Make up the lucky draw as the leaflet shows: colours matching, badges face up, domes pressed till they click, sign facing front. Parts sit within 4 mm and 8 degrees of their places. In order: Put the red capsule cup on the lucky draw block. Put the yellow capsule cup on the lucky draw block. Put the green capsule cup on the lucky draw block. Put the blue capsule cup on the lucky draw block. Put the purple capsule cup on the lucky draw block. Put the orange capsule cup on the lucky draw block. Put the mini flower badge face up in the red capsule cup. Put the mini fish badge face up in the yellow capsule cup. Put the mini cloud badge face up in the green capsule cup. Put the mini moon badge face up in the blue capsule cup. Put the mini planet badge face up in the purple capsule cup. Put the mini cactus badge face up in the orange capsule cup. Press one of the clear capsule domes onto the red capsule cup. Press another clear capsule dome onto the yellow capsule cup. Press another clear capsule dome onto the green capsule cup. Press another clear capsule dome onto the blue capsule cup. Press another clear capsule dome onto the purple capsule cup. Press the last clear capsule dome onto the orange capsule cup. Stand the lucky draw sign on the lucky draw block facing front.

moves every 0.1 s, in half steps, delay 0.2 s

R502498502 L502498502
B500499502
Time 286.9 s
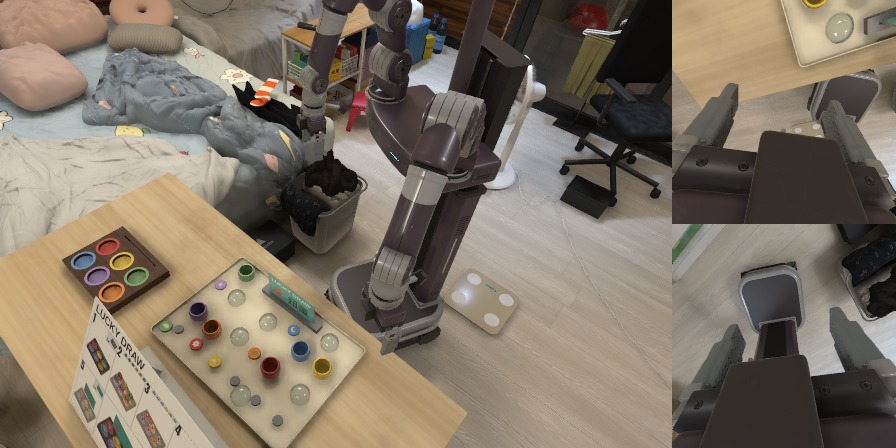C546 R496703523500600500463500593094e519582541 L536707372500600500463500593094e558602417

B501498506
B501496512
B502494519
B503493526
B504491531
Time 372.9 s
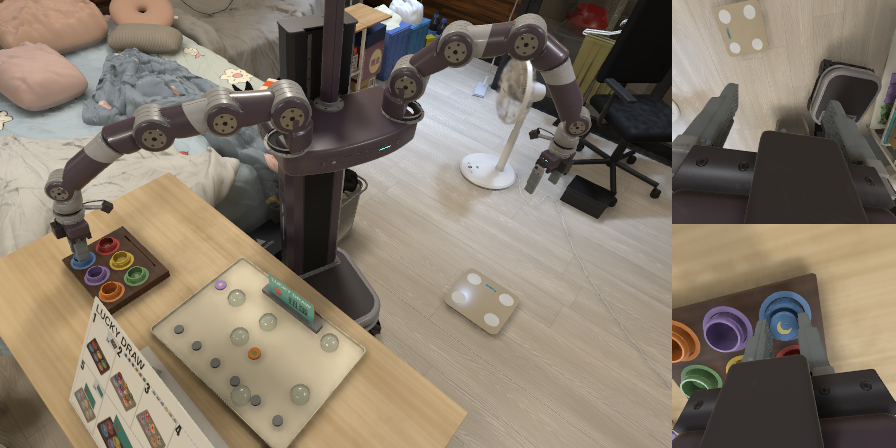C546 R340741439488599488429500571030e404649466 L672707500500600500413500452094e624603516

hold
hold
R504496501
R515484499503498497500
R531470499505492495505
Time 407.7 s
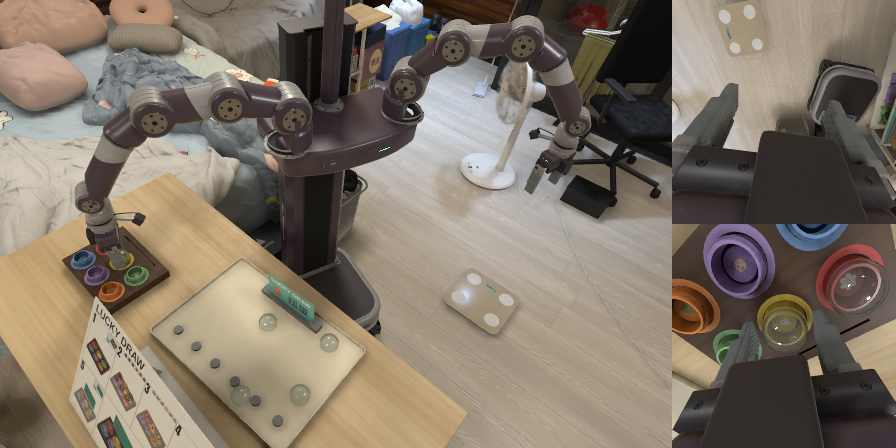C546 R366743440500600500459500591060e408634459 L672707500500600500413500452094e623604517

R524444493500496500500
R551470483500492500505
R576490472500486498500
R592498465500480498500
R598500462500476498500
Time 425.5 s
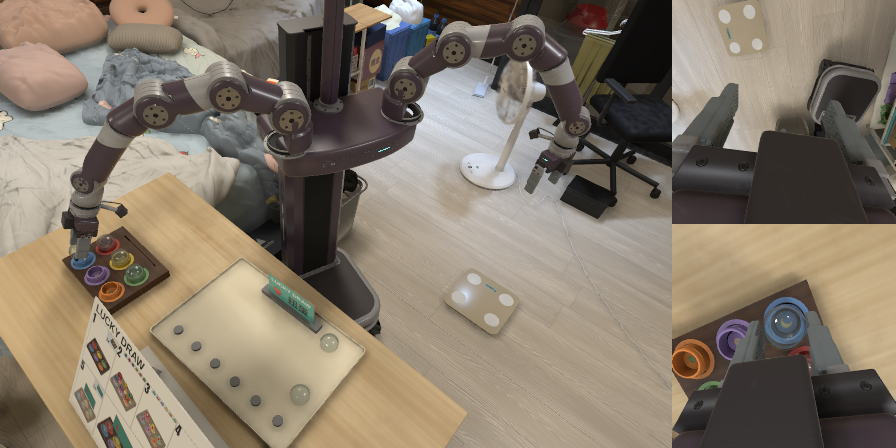C546 R340737439466591475442501582047e407636469 L672707500500600500413500452094e623604516

hold
hold
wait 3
R503504497
R503512495
R500514498
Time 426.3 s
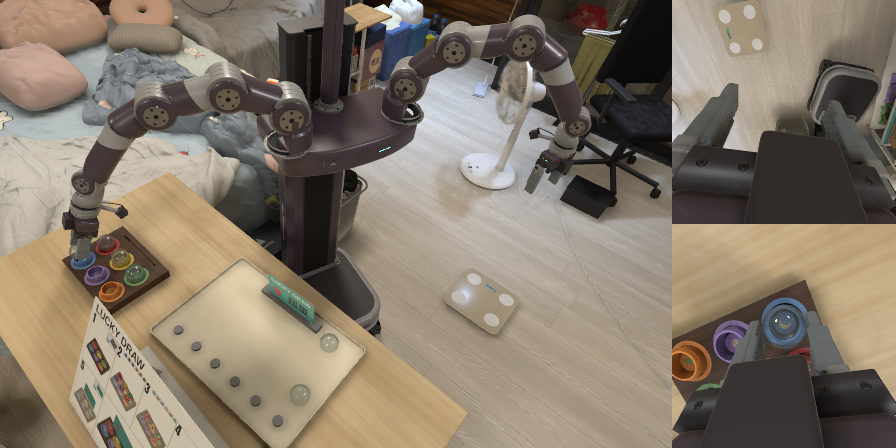C546 R340737439466591475442500582047e407636469 L672707500500600500413500452094e623604516

R500514500
R500516500
R500518500
R502522500
R504526501
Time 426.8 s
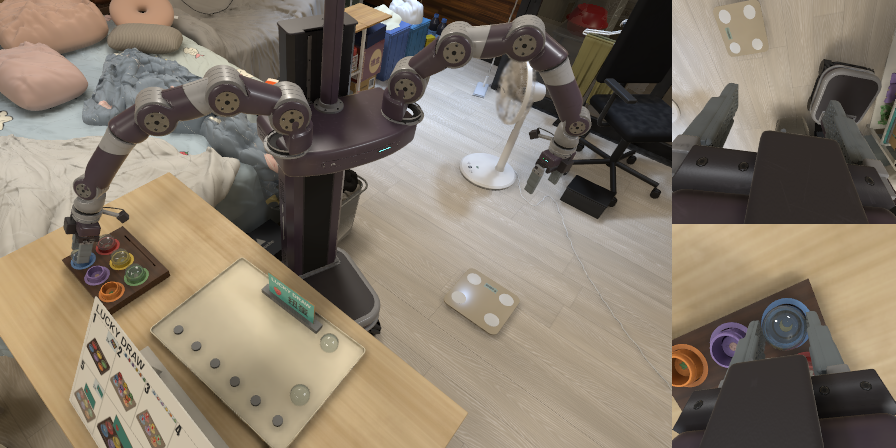C546 R340742439466591475442500582047e407641468 L672707500500600500413500452094e623604516

R504528501
R504526501
R504516501
R504506501
R504498501
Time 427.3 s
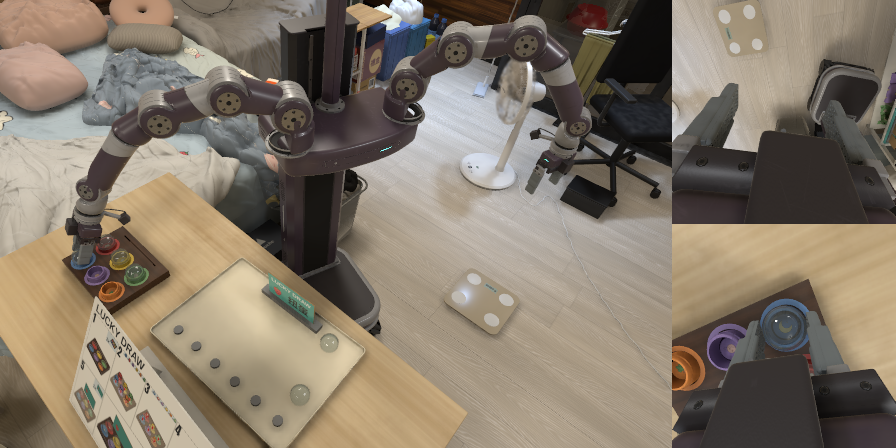C546 R340742439464590475442500582047e407642468 L673707501500600500413500452094e624604516

R504492501
hold
R502492500500500500500
hold
hold
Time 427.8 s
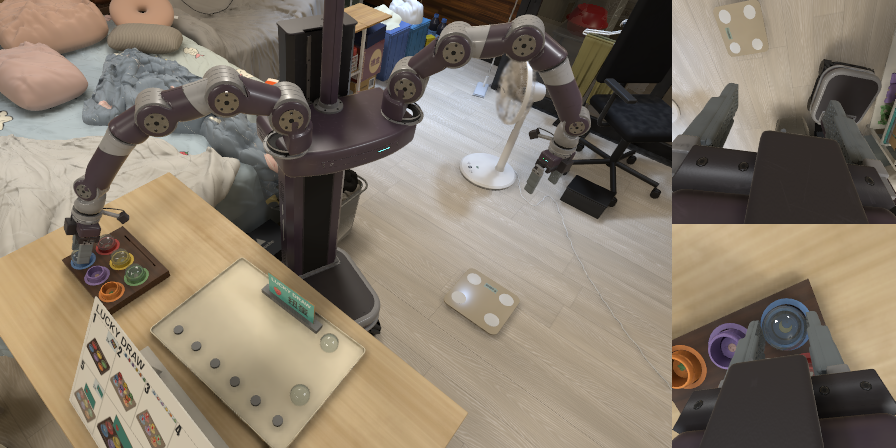C546 R340741439465591475442500582047e407640468 L672707500500600500413500452094e623604516

hold
R502502500
R502506500500500500513
hold
hold
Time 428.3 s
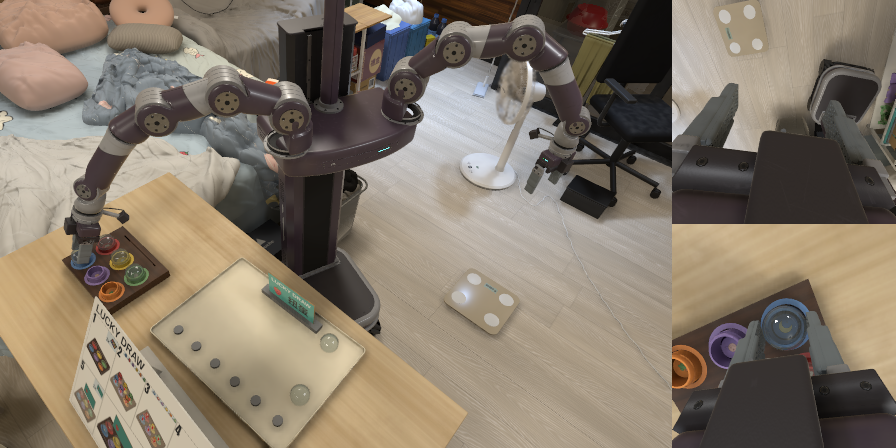C546 R340742439465591476442500582056e407640468 L672707500500600500413500452094e623604516

hold
R500492502
R500462502
R504434499
R525444487500498498500
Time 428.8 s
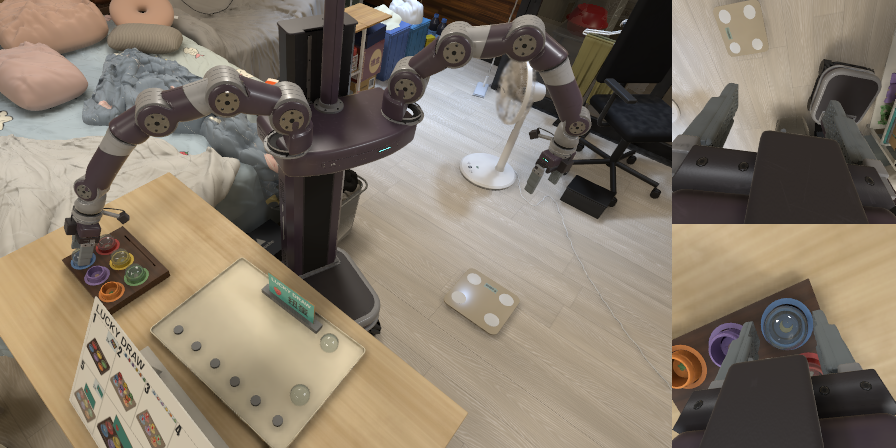C546 R340739439465591475442500582060e407638468 L672707500500600500413500452094e623604516

R549470474500494498505
R573488459502490498500
R589494448503488497500
R596498445503486495500
R598500446503484495500
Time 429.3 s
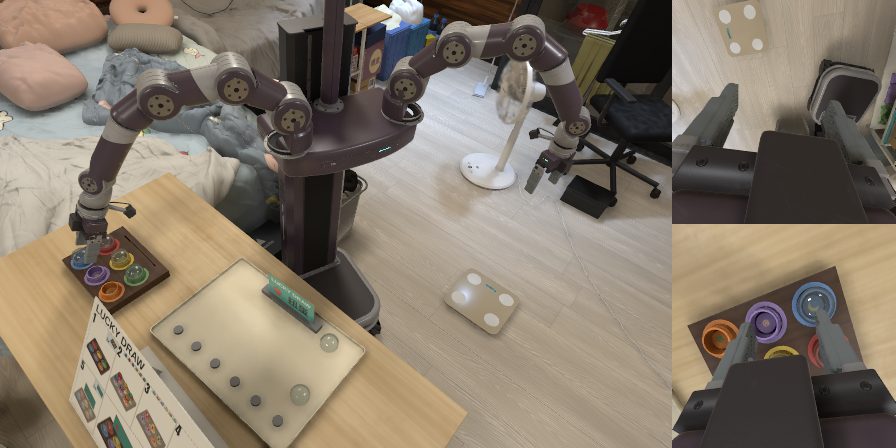C546 R355731430468591475437500578065e414625463 L672707500500600500413500452094e623604516

R598502446503482495500
R598502446503480495500
R600500444503480495500
R598500444505478495500
R598502446506478493500
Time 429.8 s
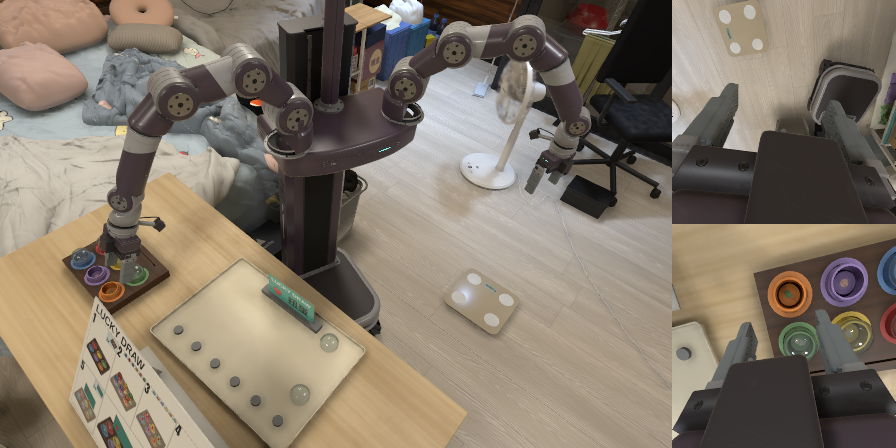C546 R382731415476593473425499566065e426619453 L672707500500600500413500452094e623604516

R598500446506478493500
R598500446506476493500e536484450 Le500502500
R598502448505476495500
R598502446505476495500
R600502446507476495500
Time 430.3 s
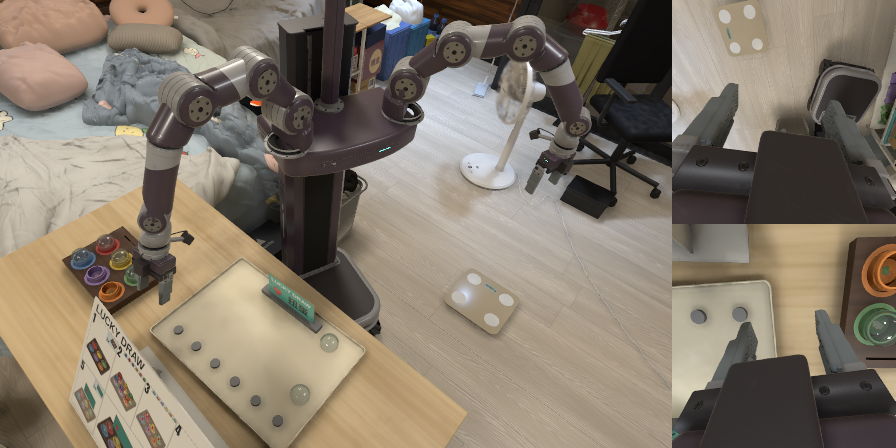C546 R408731401485596475413499549065e437614440 L672707500500600500413500452094e623604516

R598504448507476495500
R596506447507476495500
R596506445507476495500
R596506445507476497500
R596506445507476497500
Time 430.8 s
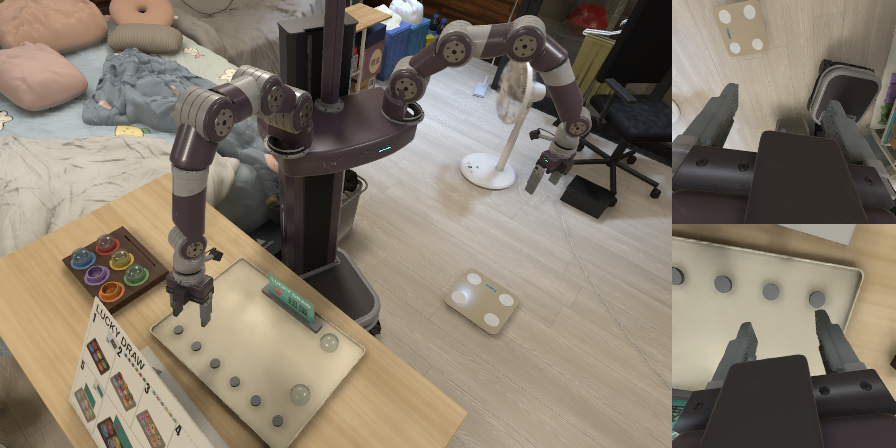C546 R435733387493598480404499528065e450613425 L672707500500600500413500452094e623604516

R598508446505478497500
R598508448505478497500
R596506447507478497500
R595508449506480499500
R598508448504482499500
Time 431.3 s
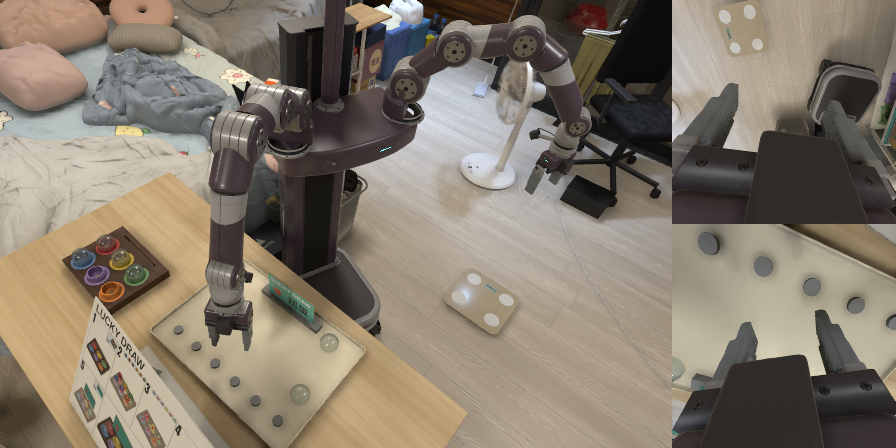C546 R461736372499599485400500508065e467619416 L672707500500600500413500452094e623604517

R598508448504482499500
R595506449504484499500
R591510450502486498500
R586514452502488498500
R568520462500490498500
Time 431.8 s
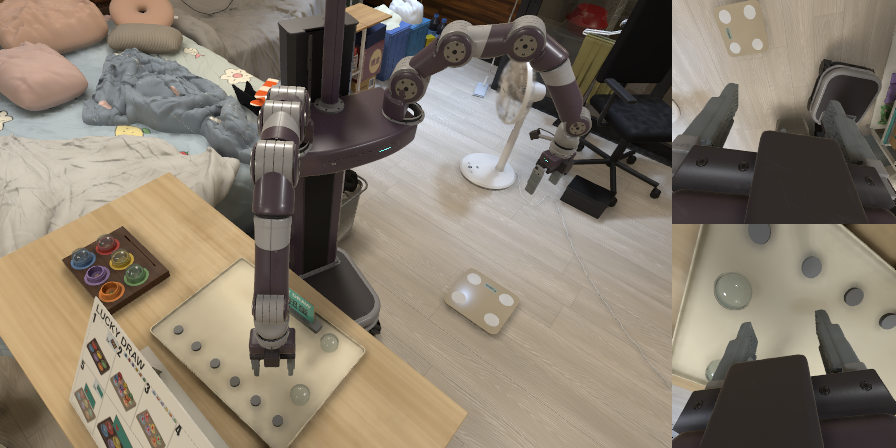C546 R487739358500600490400499492065e483631412 L672707500500600500413500452094e623604517

R546522475500494498500
R523514489
hold
hold
R498498502498500500500
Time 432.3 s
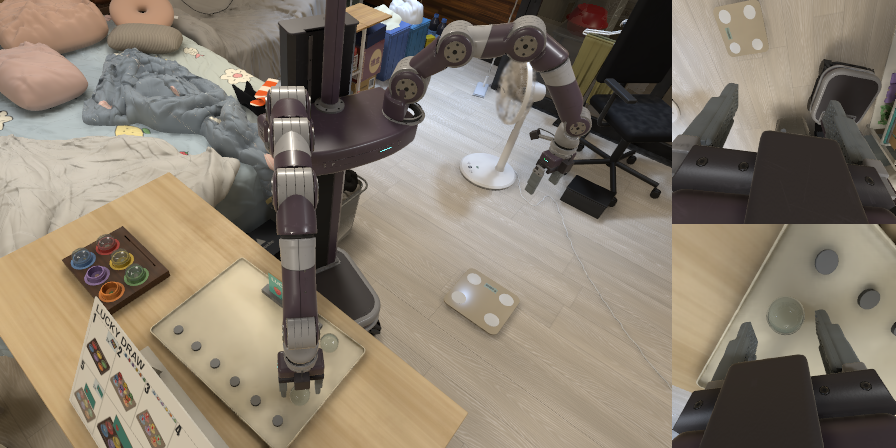C546 R498743352501600492401500487065e490642411 L672707500500600500413500452094e623604517

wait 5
R498498502
hold
hold
R497512505
R497528505
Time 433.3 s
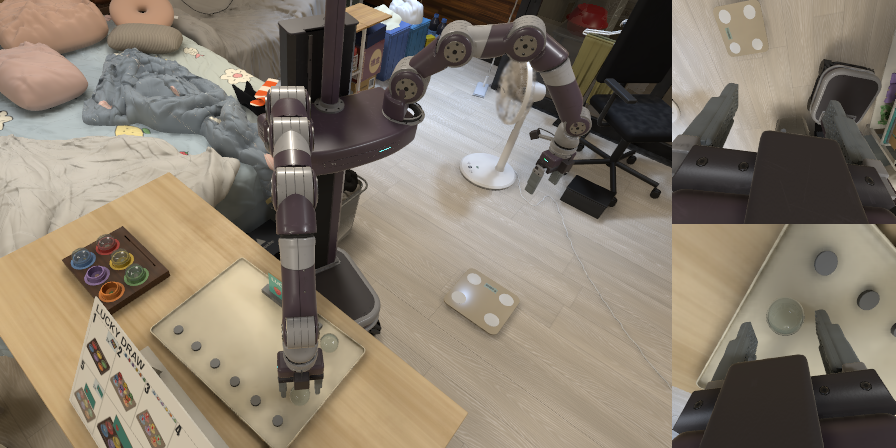C546 R498743352501600491401500487065e489642411 L672707500500600500413500452094e623604517

R497534503
R499534504
R499526504
R500516502
hold
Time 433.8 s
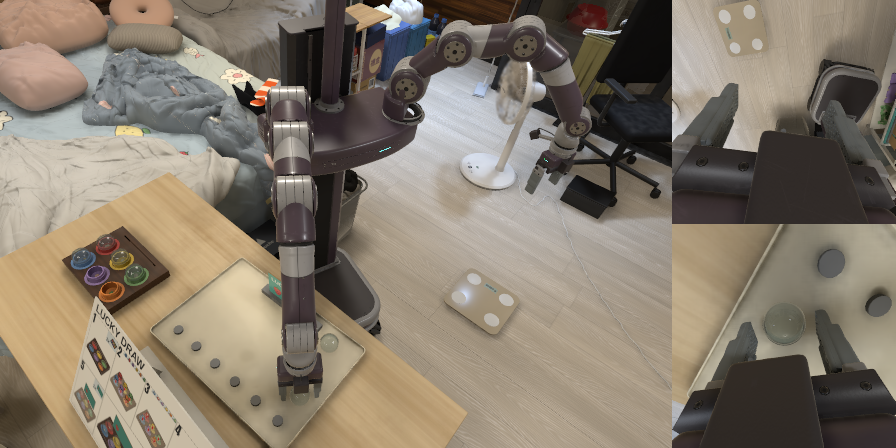C546 R498751353501600492401500487065e489649411 L672707500500600500413500452094e623604517

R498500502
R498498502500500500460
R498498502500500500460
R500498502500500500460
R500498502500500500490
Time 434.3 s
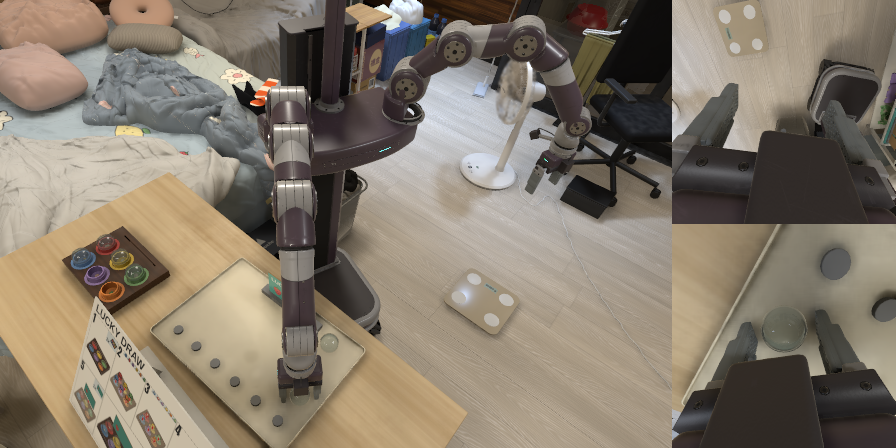C546 R498752353501600491401500487048e489650411 L672707500500600500413500452094e623604517

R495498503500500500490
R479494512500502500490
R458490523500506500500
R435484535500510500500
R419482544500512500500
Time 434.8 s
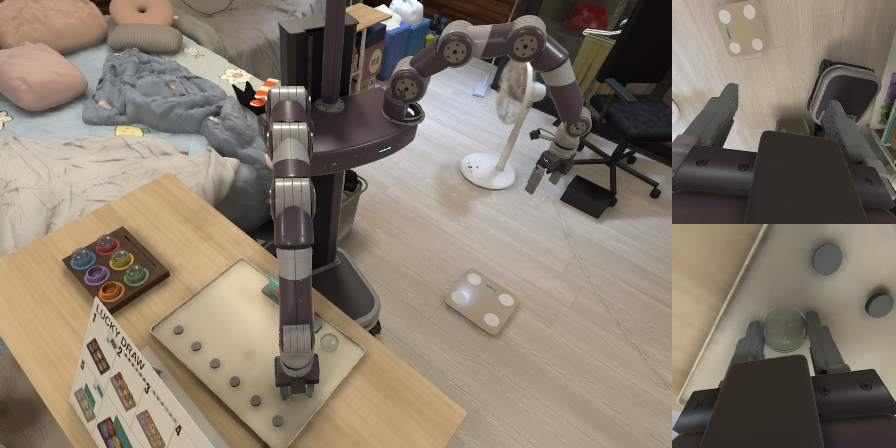C546 R493751355501600491401500489048e487646410 L672707500500600500413500452094e623604517

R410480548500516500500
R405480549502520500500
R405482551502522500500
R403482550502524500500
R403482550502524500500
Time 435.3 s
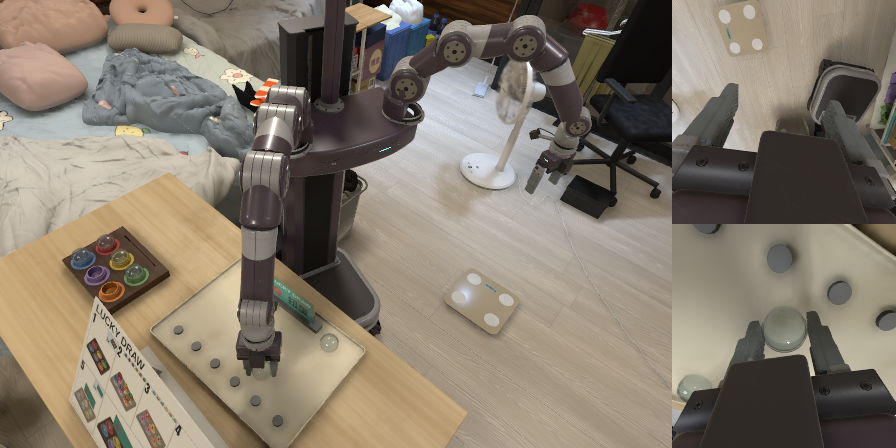C546 R472747366500600491400500503048e475634412 L672707500500600500413500452094e623604517

R402482552502526500500
R402482552502528502500
R402482552502528502500
R403482550500528500500
R403484550500528500500
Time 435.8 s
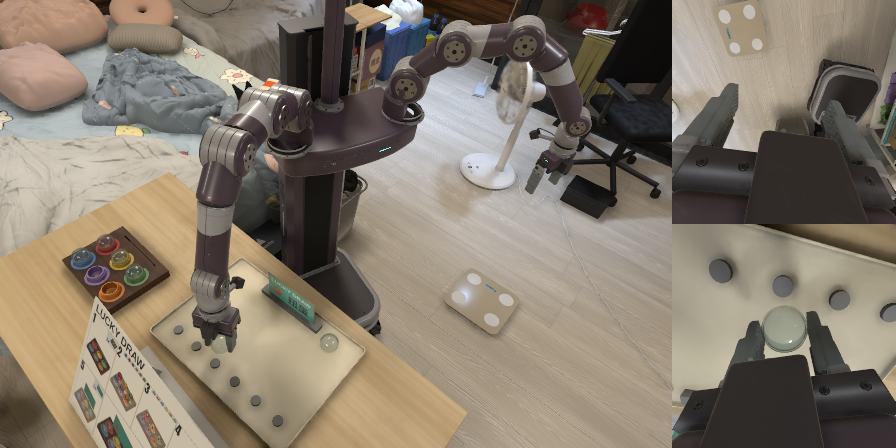C546 R443742381498600491405500530048e455624419 L672707500500600500413500452094e623604517

R402484552502530502500
R402482552502530502500
R402482552502530500500
R402482552502530500500
R403482550500528502500
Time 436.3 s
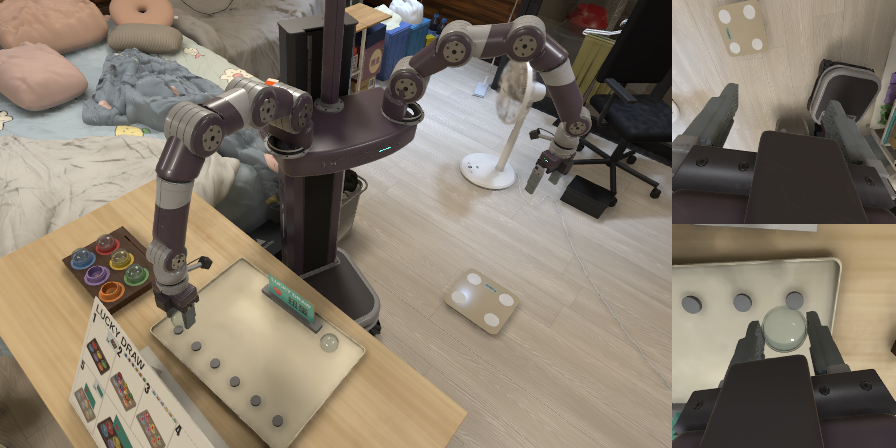C546 R417738394496600493417501555048e438620429 L672707500500600500413500452094e623604517

R402482552500528502500
R401484552502528500500
R401486552502526500500
R402488552500524502500
R402490552500524502500
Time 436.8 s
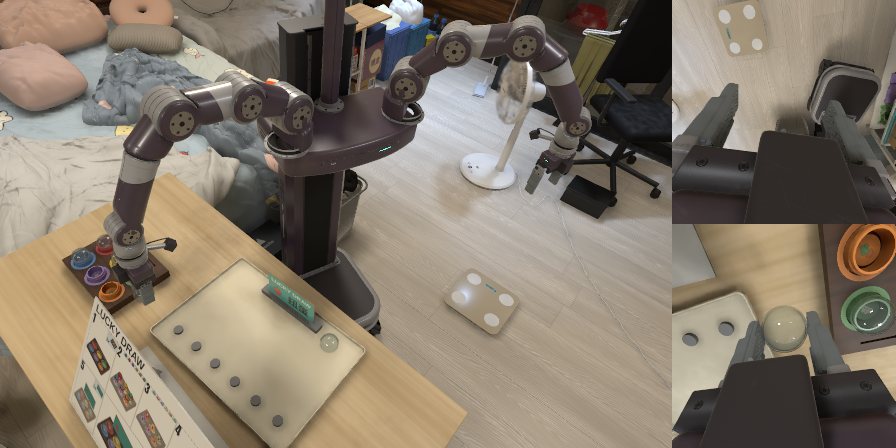C546 R393734406494600494432501573048e426620438 L672707500500600500413500452094e623604517

R402494552502522502500
R402498552502520502500
R405504551500518502500
R410510548500516502500
R435520535500512502500
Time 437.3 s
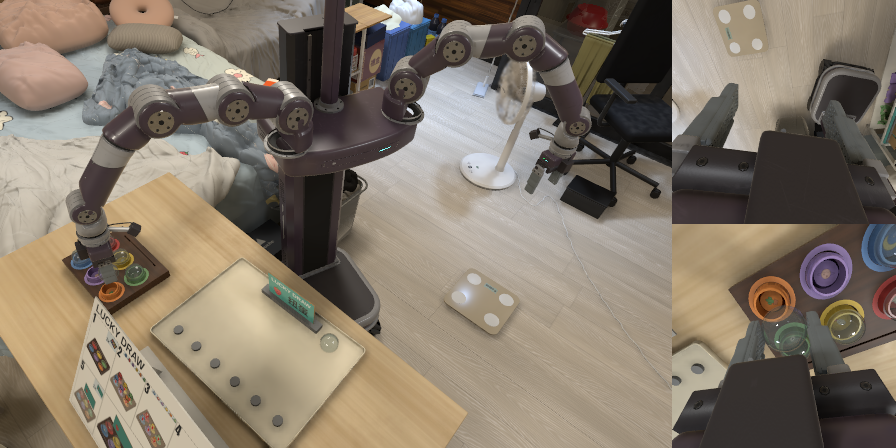C546 R367733420493600496449500586048e414627449 L672707500500600500413500452094e623604517

R461528520
R482520508
R495506503
hold
R502498502
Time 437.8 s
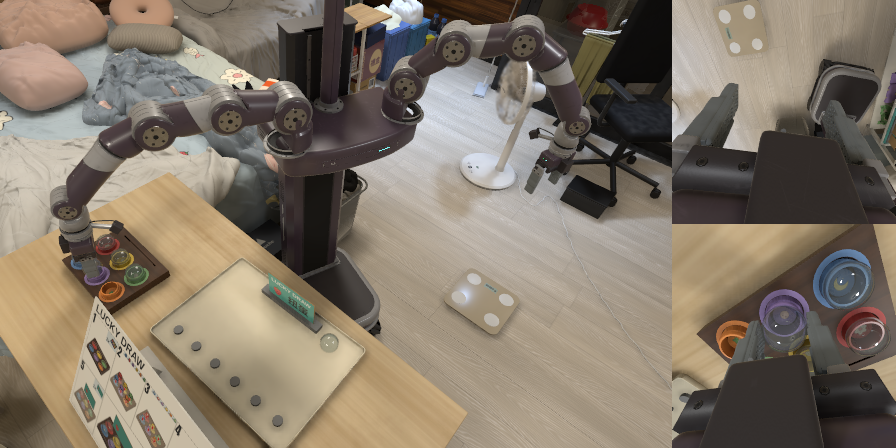C546 R354738426492600496455500589048e408640455 L672707500500600500413500452094e623604517

hold
hold
R502506500
R502514498
R502516498
R500514500
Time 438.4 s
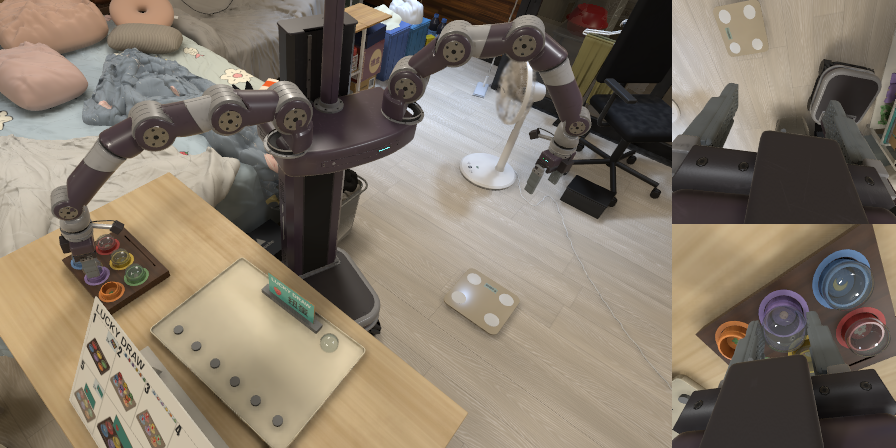C546 R354739427492600496454500589048e408641455 L672707500500600500413500452094e623604516

R500516502
R500516502
R500518502
R502526502
R503528503
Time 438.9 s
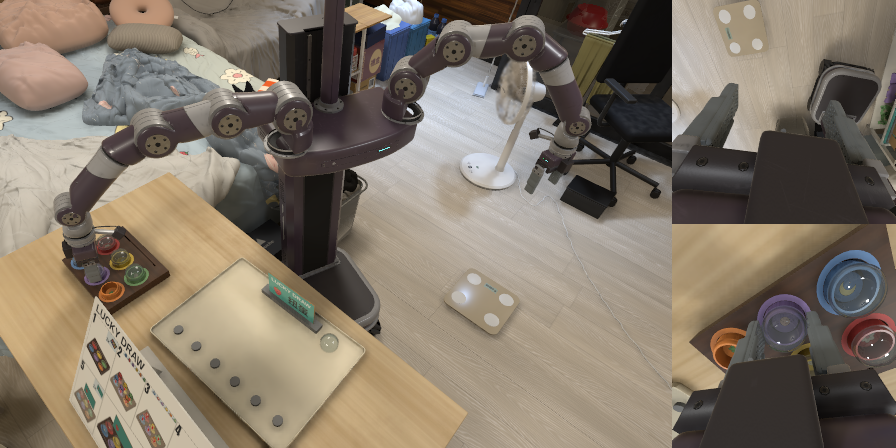C546 R354743426492600496454500589048e408645455 L672707500500600500413500452094e623604517

R502524500
R502514500
R502504502
R502496502
R502490502
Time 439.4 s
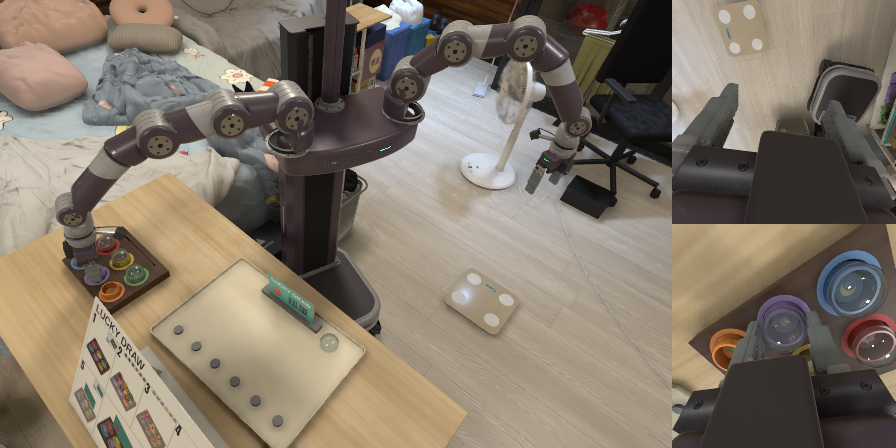C546 R354743426491600496454500589048e408645455 L672707500500600500413500452094e623604517

hold
R502492500
hold
hold
hold
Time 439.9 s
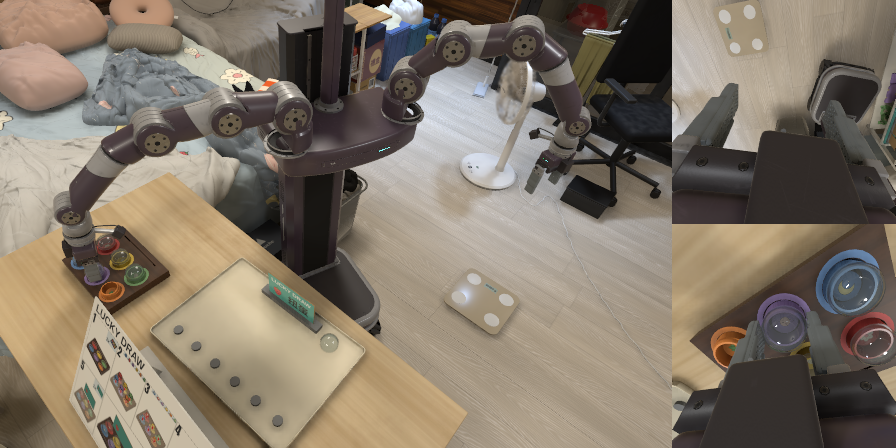C546 R354742426492600496454500589048e408644455 L672707500500600500413500452094e623604517

hold
R502498502
hold
R502498500
R502498500
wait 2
R502502500
R502506500500502500512
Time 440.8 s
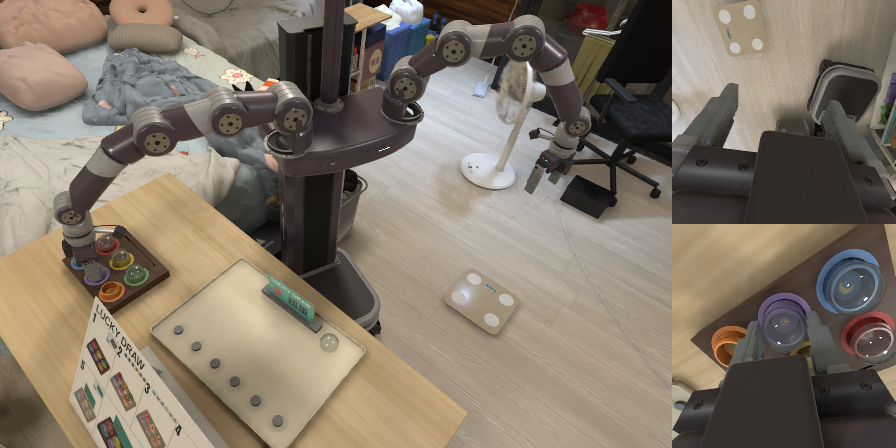C546 R354742426492600496454500589048e408643455 L672707500500600500413500452094e623604516

hold
R500500502500500500500
hold
R502492502
R502462500
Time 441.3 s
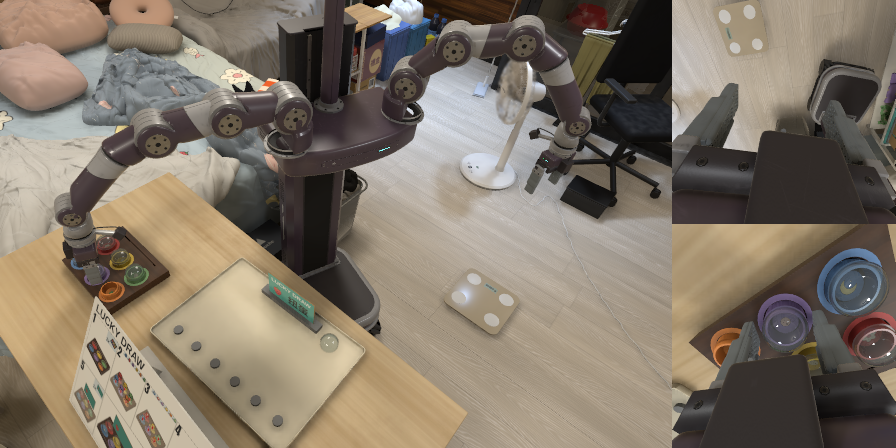C546 R354743426492600496455500589060e408645455 L672707500500600500413500452094e623604517

R504434499
R526442495500496500500
R552466489500494498505
R578482482500490498500
R595488476500486498500
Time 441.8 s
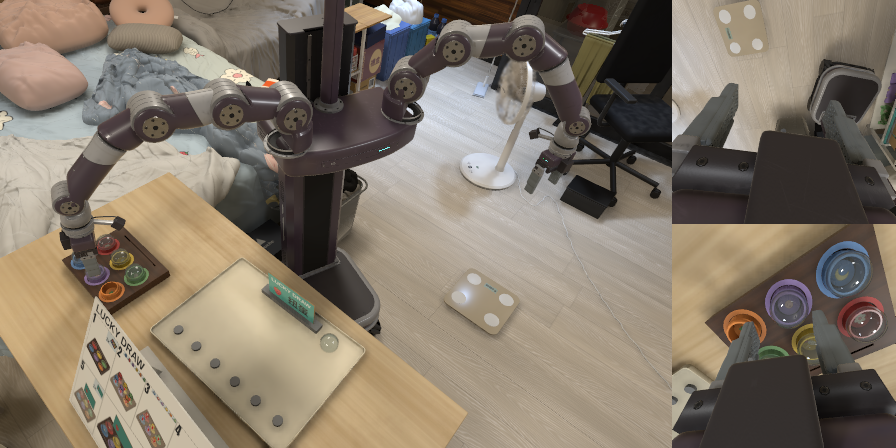C546 R358733425492600496453500588061e410634454 L672707500500600500413500452094e623604516

R604490474500482498500
R604490474503480497500
R604492474503478497500
R604492474501476496500
R604492474501476496500
